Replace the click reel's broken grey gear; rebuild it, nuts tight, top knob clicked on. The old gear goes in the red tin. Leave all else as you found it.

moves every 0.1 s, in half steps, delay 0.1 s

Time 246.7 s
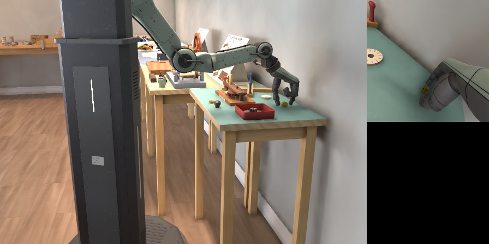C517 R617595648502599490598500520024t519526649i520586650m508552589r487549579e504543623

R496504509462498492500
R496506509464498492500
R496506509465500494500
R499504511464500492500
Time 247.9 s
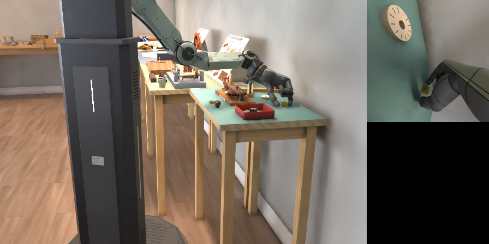C517 R617596649515571431598500522024t519526649i520586650m508552589r487549579e504539639

hold
hold
R502500501t501501500
R504500501t500505500i500496500
Ri500495500
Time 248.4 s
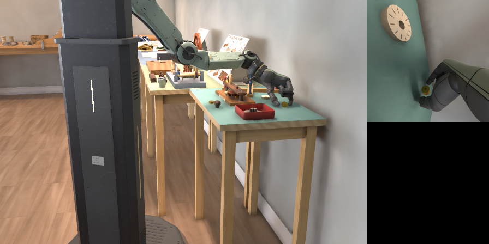C517 R617596649515571431598500522024t519526649i520586650m508552589r487549579e505538639

Rt500505500
Rt500504500i500495500
Rt500504500i500495500
Rt500504500i501495500
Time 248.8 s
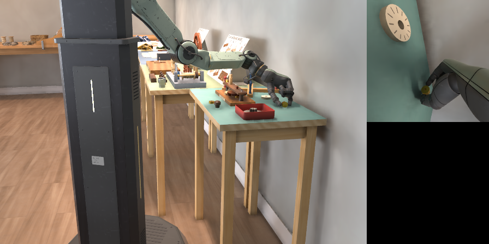C517 R617596649515571431598500522014t519533649i520579650m508552589r487549579e505538639

Rt500504500i501495500
Rt500499500i500497500
Rt500505499i500494499m500500499
Rt501511497i501489497m500500496r500500497
Rt502516495i503486495
